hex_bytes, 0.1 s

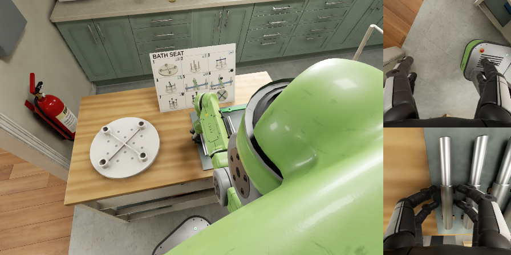R 56 775 440, 0 100 0, 98 0 19, 37, tips 18 -26 146, 18 26 147, -18 26 146, -18 -26 147. L -443 902 -257, 0 100 0, 67 0 74, 126, tips 18 74 147, 18 -74 147, -18 -74 147, -18 74 147. Base. Head -40 57. Camera 1637, 0 84 54, 100 0 0

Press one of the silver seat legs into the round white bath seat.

800800800800800800D8480083D8008007C48008007BD80080083C800800800800800800800000800800800800800800800800800800800800800800800800800
